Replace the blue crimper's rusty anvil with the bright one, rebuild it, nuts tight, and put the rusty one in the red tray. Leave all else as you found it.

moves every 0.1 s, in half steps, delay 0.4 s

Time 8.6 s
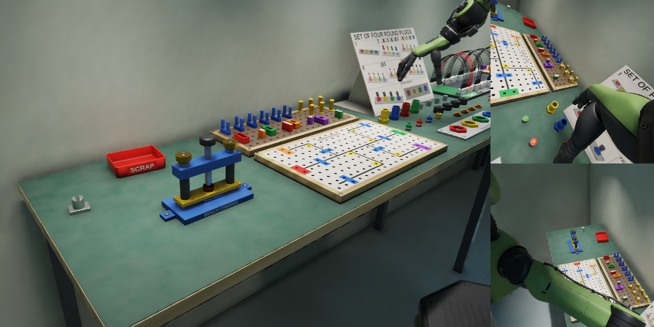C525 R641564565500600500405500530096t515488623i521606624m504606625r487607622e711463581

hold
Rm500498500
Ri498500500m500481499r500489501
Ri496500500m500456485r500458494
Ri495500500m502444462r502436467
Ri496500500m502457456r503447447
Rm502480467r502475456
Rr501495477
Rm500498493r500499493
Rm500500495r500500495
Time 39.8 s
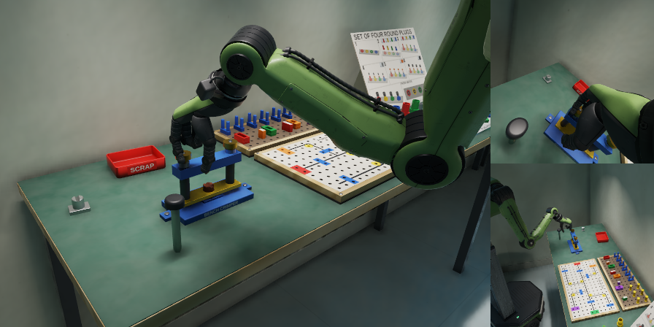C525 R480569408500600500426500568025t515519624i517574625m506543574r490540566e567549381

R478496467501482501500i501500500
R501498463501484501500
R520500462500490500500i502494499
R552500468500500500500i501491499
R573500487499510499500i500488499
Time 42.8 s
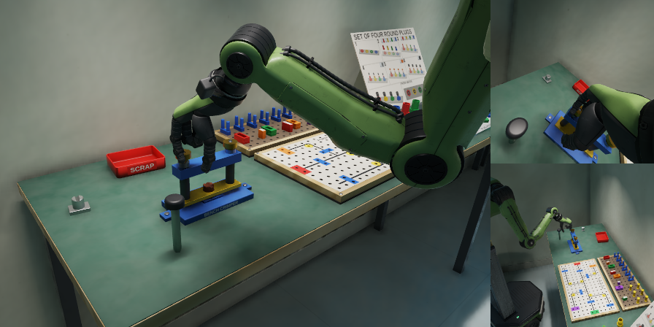C525 R480569409500600500426500568025t515519624i517574626m506543574r490540566e567549381

R478496467501482501500
R499498462500484500500
R512500460500488500500i501494500
R513500464500490500500i501491500
R507500474500492500500i501490500
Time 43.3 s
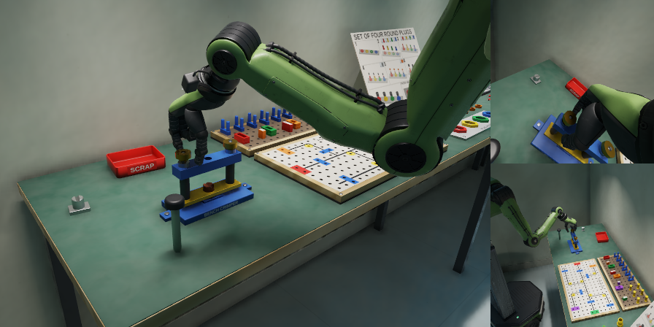C525 R474569416500600500430500571026t515519624i514577625m506543574r490540566e559548385

R483500501500498500500i500495500
R467502532500506500500i500501500
R480502549500514500500
R506500551500520500500
R515498532500514500500
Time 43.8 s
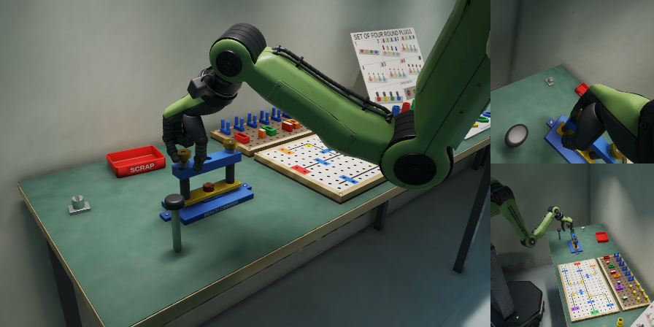C525 R474569408500600500423500563024t515519624i515573626m506543574r490540566e560550379

R508498512
hold
R499500499
hold
hold
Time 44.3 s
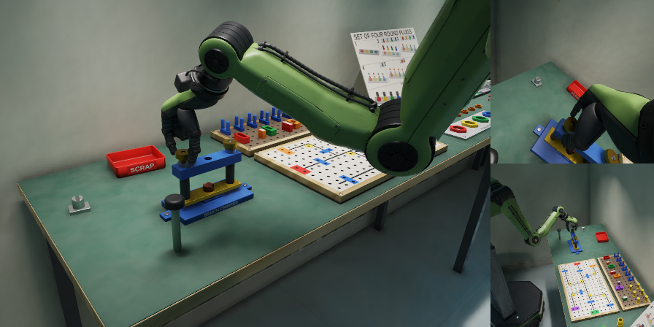C525 R472569418500600500430500571024t515519624i515574626m506543574r490540566e556547385

hold
hold
R516498506500506500500
R530498511500512500500
R520498499500504500500
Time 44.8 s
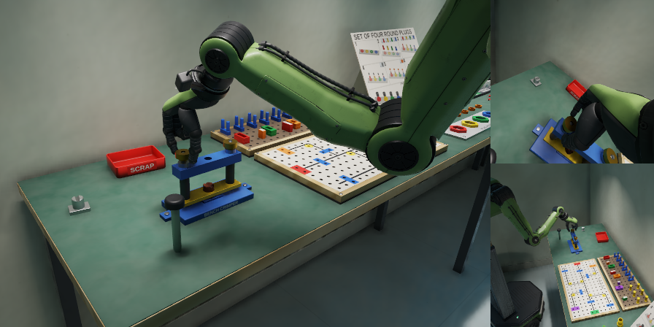C525 R472569418500600500430500572024t515519624i515574626m506543574r490540566e557547385

R496500483500492500500
R483500471500486500500
R481500467500484500500i500499500
R496500462500486500500i500496499
R513500461500488500500i500495499
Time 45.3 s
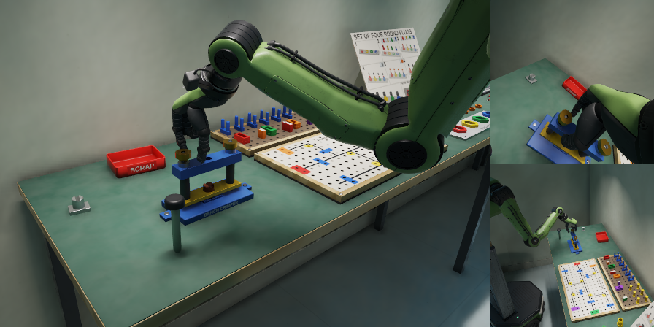C525 R476569419500600500433500574024t515519624i515574626m506543574r490540566e560547387

R515500468500490500500i500494499
R504500480500492500500i500495499
R479500506500498500500i500499500
R464500532499506499500i500501500
R480500549499516499500
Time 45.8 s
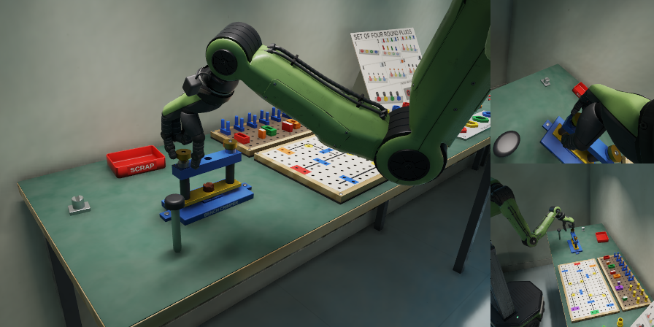C525 R474569410500600500424500565026t515519624i515576625m506543574r490540566e559549381

R506500551500520500500
R515500532501514501500
hold
hold
hold
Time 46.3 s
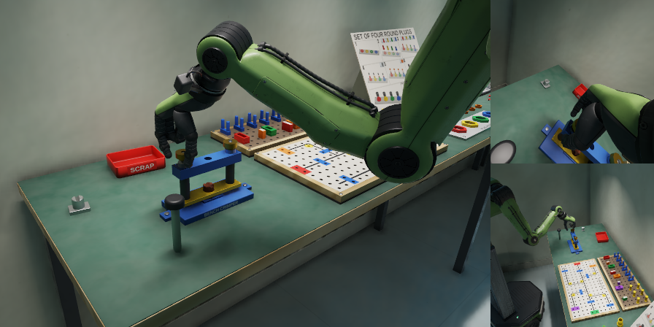C525 R470569414501600500426501567024t515519624i515573625m506543574r490540566e555548383

hold
hold
hold
hold
Rt500504500i500497500
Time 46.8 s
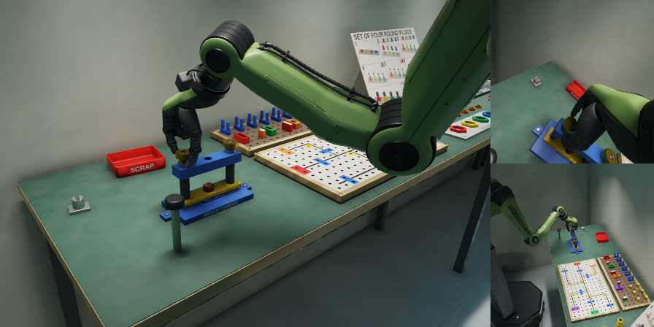C525 R472569418500600500430500571024t515519624i515573625m506543574r490540566e557547385

R500502500
Ri500497500
Rt500503500i500497500
Rt500503500i500497500
Ri500497500
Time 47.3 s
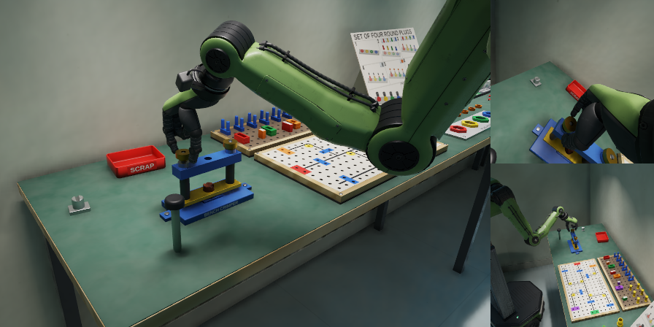C525 R472569418500600500430500571024t515520624i515573625m506543574r490540566e557547385

Rt500503500i500497500
Rt500503500i500497500
R500494500i500501500
R499488499i500498500
R499480499500502500500t500506498i500492498m500500498r500500498
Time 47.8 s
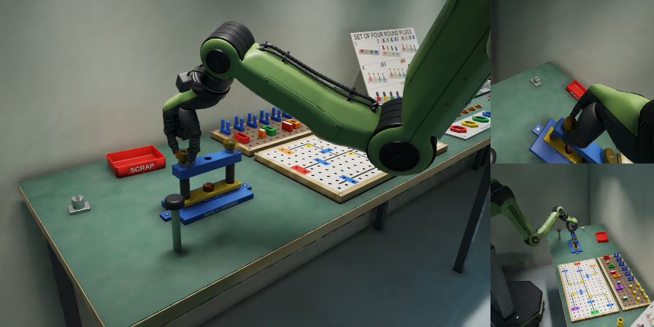C525 R472569418500600500430500571016t515525624i516569625m506543574r490540566e557547385

R497474500500504500500t500511497i501487497m500500497r500500497
R492474501500502500500t501511497m500500497
R483482498500498500500t501509498i501492498m500500497r500500497
R471500496500492500500t500494503i499505503m500500503r500500503
R460520497500488500500t499495503i499505503
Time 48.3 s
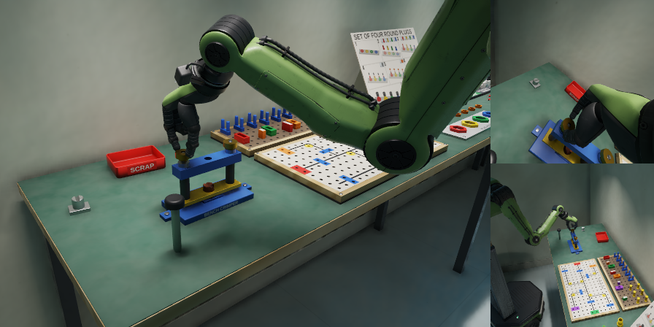C525 R472566418500600500431500572010t515529623i516564624m506543573r490541565e556547386

R452542497500486500500t499496503i499503503
R467536498500490500500t499503501i500497501r500500501
Rt500505500i501495500
Rt500506500i501493500
Rt500506500i501493500
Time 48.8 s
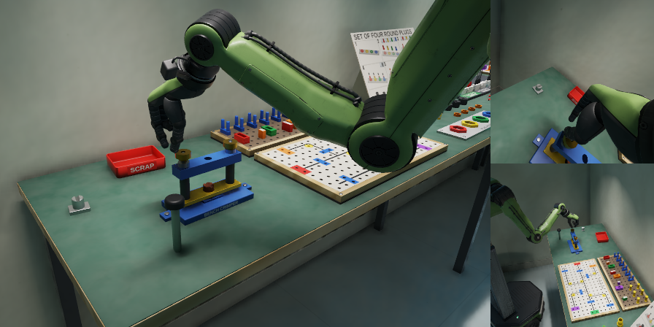C525 R464566418500600500426500568005t515532624i516561625m506543574r490540566e550546385

R500500500i501494499
Rt500505500i500496499
Rt501506498i501493498m500500499r500500499
Rt500505499i500498500m500500498
Rt501506498i501496499r500500498
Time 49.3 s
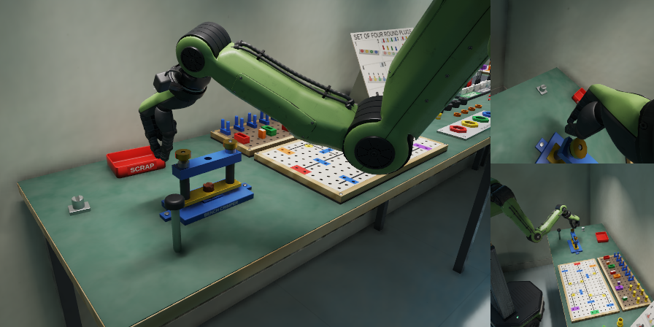C525 R462569418500600500424500565000t515539625i517554626m506543574r490540566e547546383

Rt500506498m500500497r500500497
hold
Rm500500498
Rm500500498r500500499
Rr500501499
Rr500501498
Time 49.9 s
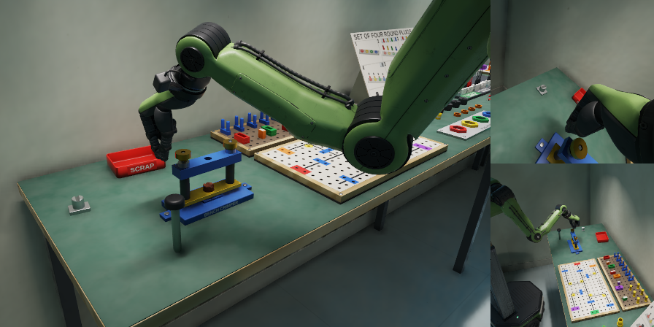C525 R462569418500600500424500566000t515540625i517551626m506544572r490540563e547546383

Rt500505498m500500499
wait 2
R503488500t500504499i500497499
R507476501500504500500t500497500i499504501m500500501r500499501
R520468502500508500500t500485500i499516501m500500504r500499504
R534470501500510500500t500479500i498526501m500500505r500499505
R541482502500512500500i499520499
R538494502500510500500r500500502
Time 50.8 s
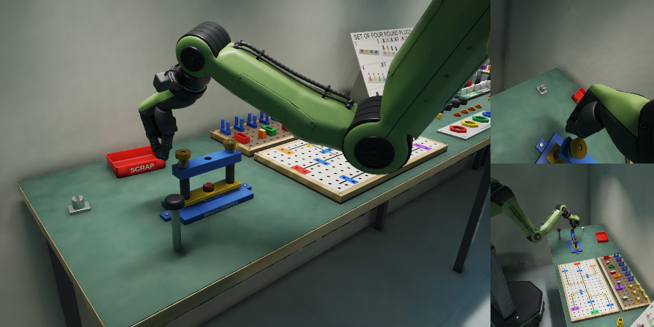C525 R462569418500600500425500566000t515540624i517551626m506544569r490541561e547546383

R526512501m500500501
R513526501
R504530501
R501524501500498500500t501501500
R500514500
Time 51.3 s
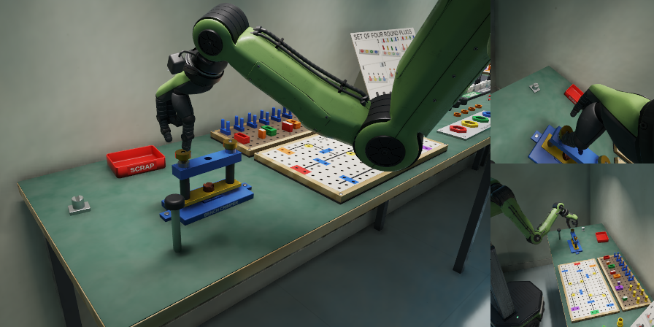C525 R470563418499600500431500572024t514520625i515574626m507544574r490540566e553546386

Ri500499500
hold
hold
hold
hold
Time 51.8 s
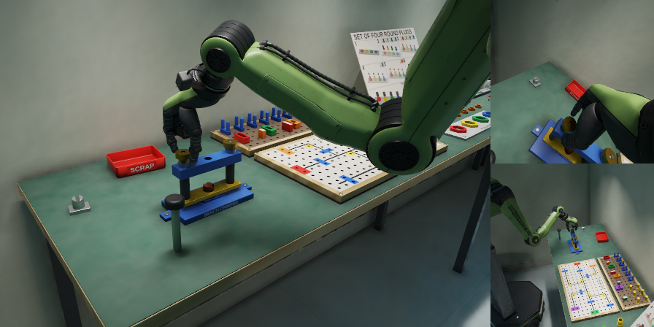C525 R472569418500600500430500572025t515519625i515575626m507543574r490540566e557547385

hold
R517500505500506500500
R532500509500510500500
R520500499500504500500
R496500483500494500500
R483500471499486499500
R481500467500484500500
R498500463500486500500
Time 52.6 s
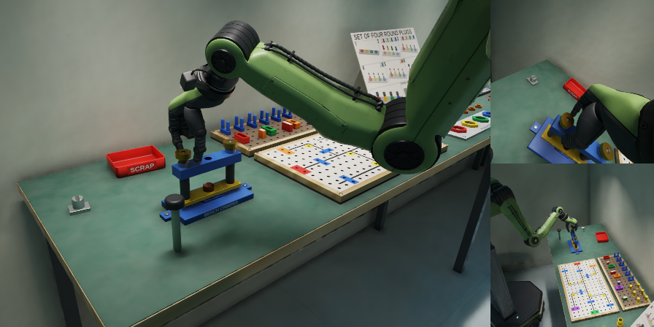C525 R475569419500600500433500574024t515520625i515574626m507543574r490540566e560547387

R520500462500490500500i500494499
R552500471499500499500
R572502491500510497500i499493499
R538502536500520500500i498497500
R487502566500524500500i500501500
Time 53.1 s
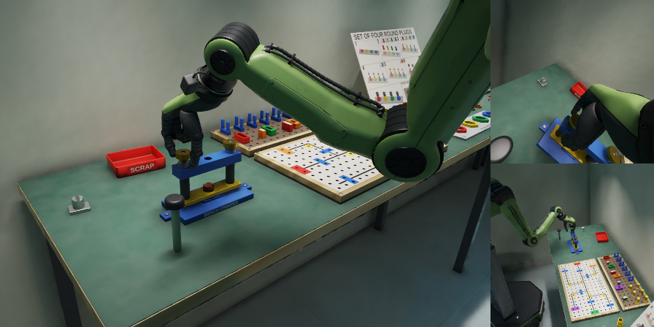C525 R473569413499600500426499567026t515520625i515578626m507543574r490540566e559548382

R456500547499510499500
R451500507500494500500i500502500
R463498481500484500500
R480498469500482500500
R498500463500486500500
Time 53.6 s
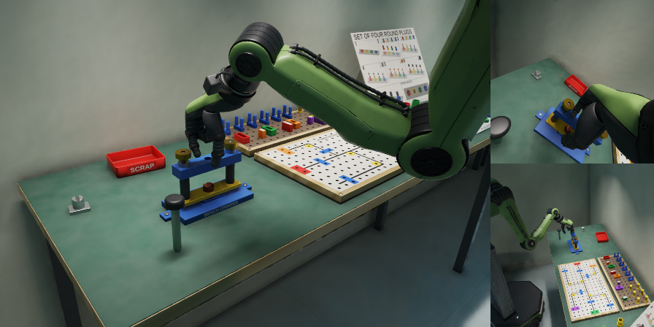C525 R481569416499600500433500574023t515520625i515572625m507543574r490540566e566548386

R515500462500488500500i501494500
R516500466500490500500i500494500
R504500477500492500500i500495500
R479500506500498500500i500498500
R464502532500504500500i500501500
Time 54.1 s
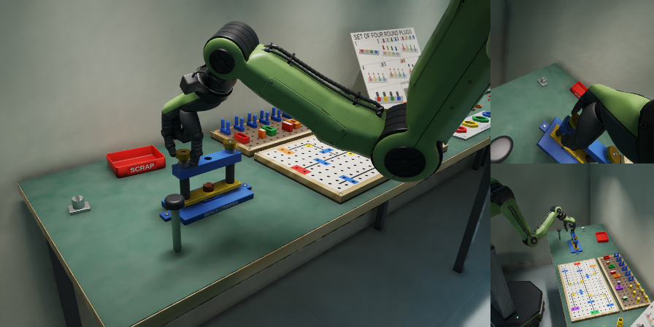C525 R473569413500600500426500567026t515520625i515578625m507543574r490540566e558548382

R482500548500514500500
R509500550500520500500
R515498532500514500500
R506498511500506500500
hold
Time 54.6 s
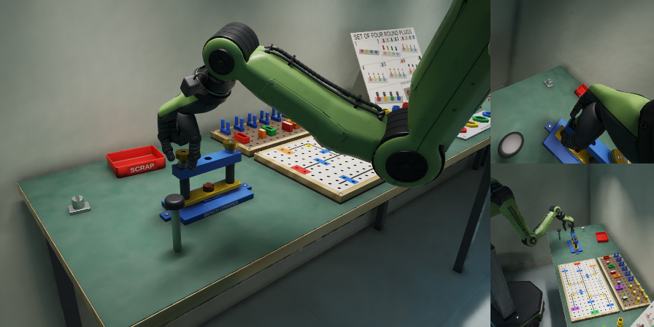C525 R471569411500600500423500564023t515520625i515572626m507543574r490540566e556549381

hold
hold
hold
hold
hold
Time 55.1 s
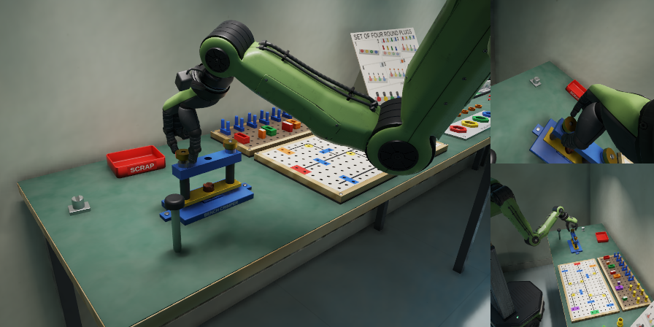C525 R472569418500600500430500572024t515520625i515573626m507543574r490540566e556547385

R500502500t500505500i500495500
hold
Rt500505500i500495500
Rt500505500i500494500
Rt500505500i500495500
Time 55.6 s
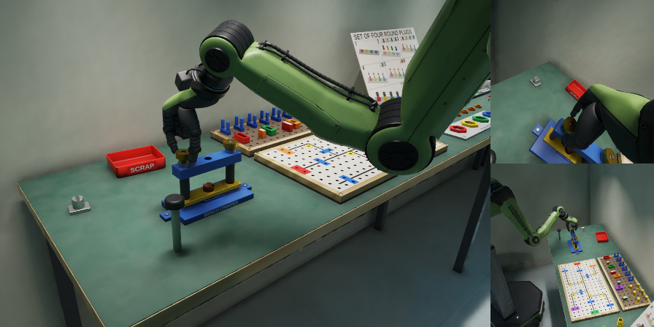C525 R472569418500600500430500572024t515520625i515573626m507543574r490540566e556547385

Rt499500500i500499500
Rt500505498i501494498m500500499
Rt500511497i501489497m500500497r500500497
R500496500t501515496i502485496
R500490497m500500497r500500497
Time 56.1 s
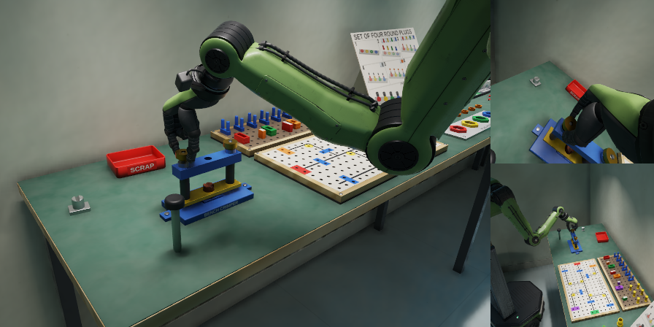C525 R472569418500600500430500572015t515525625i515567626m507543574r490540566e557547385

R500480497t502514497i502486496m500500497r500500497
R499472499500502500500m500500497
R492474501m500500497r500500497
R482482500500498500500m500500497r500501497
R470498498500492500500
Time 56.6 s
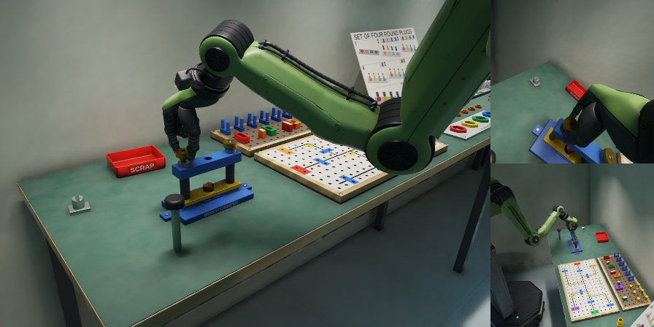C525 R472568418500600500430500572013t515527624i516566625m507544571r490540563e556547386

R460518497500488500500t502514496m500500497r500501497
R452544497500486500500
R446564495500484500500
R443576495501482501500m500501498r500501499
R442580496501482501500
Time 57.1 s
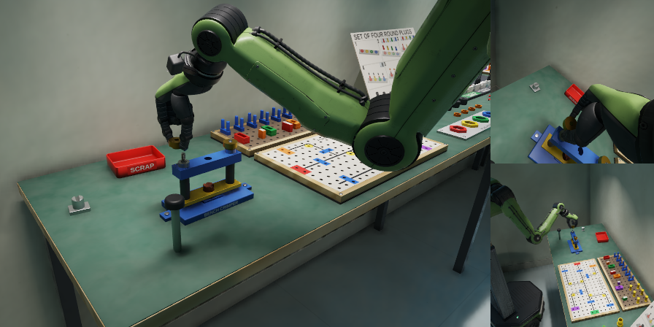C525 R468563418500600500429500571013t515527624i516566625m507544567r490541559e551546386

R445580496501486501500
R450576496499488501500
R469564496499492501500
R486550498501496501500
R496532499501498501500
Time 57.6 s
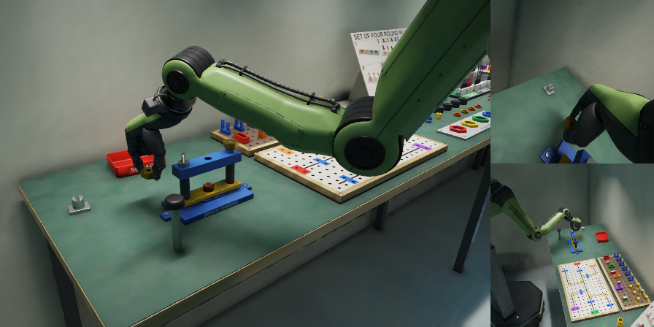C525 R453581417501600500419500559013t515527624i515566625m507545563r490542556e542545381

R499516501
R500506500
R500502500
R500500500500500500500
hold
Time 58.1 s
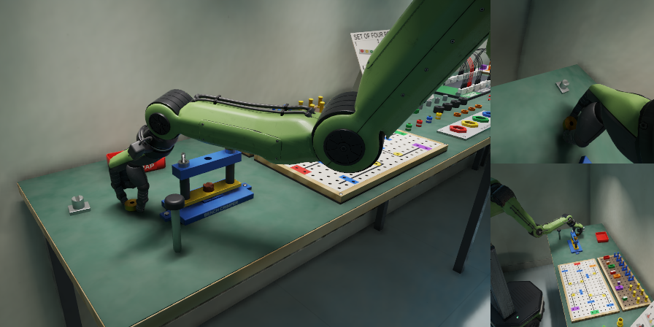C525 R446596417500600500415500553013t515527624i515566625m507545563r490543556e536543379

Rt502510497i501490497
R500500500t501504499i500496499
R500502500t500499500i500501500
Rt500498500i501502500
Rt500497500i501504500
Rt500496500i500504500
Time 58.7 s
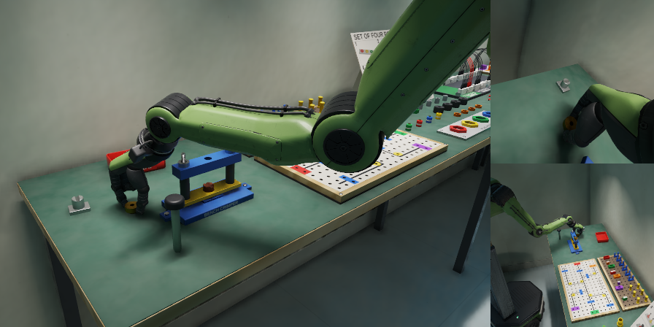C525 R446597417500600500415500553013t515527624i515566625m507545563r490543556e536543379

R500498500t500495500i499507500m500499505r500499504
R501486499t500497500i499508500m500498507r500498506
R504468501500502500500i499504500m500498508r500498508
R515446508500506500500m499500506
R528430511500510500500i500499500m499501504r500500504
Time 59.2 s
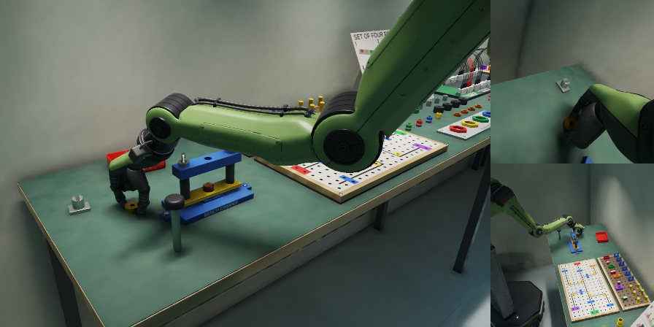C525 R446597417500600500415500553019t515523624i516568625m507545563r490543556e536543379

R541418515500516500500r500500502
R548412518500520500500
R548418518500520500500i500499500m500500501
R548428518499520499500
R555446522500524497500
